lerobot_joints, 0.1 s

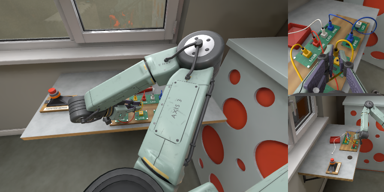R joints 59 118 -98 142 -100 115 -22, 568 -141 92, 19 -81 -56, -98 -20 -4, 11. Torso joints 577. Camera 230 -31 528, 64 -27 -72, -39 -92 0
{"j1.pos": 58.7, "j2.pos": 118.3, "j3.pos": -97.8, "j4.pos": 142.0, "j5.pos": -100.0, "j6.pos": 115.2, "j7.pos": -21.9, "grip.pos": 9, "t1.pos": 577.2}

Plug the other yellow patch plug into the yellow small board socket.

{"j1.pos": 57.5, "j2.pos": 117.7, "j3.pos": -100.1, "j4.pos": 142.0, "j5.pos": -100.6, "j6.pos": 115.2, "j7.pos": -21.5, "grip.pos": 0, "t1.pos": 577.8}
